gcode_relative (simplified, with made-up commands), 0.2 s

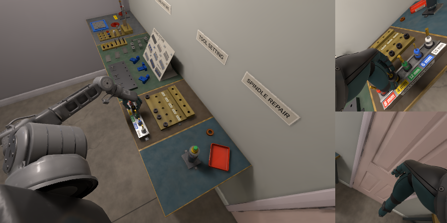R 344 -400 484, 0 0 -100, 100 0 0, 96, tips 15 -12 123, 21 106 124, 4 106 125, -13 107 122. L 246 612 65, -1 0 -100, -96 28 1, 31, tips 15 -24 124, 24 -69 125, 7 -70 125, -10 -40 63. Base. Head 63 56. Camera 192 64 783, 25 50 -83, 89 -45 0

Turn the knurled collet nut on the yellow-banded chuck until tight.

T2 G91 G1 X0.5 Y-0.3 Z0.3 A0.4 B0.1 C21.1 S29.6
T2 M100 (middle) -0.4 1.0 0.0
T2 M100 (ring) 0.0 0.3 1.1
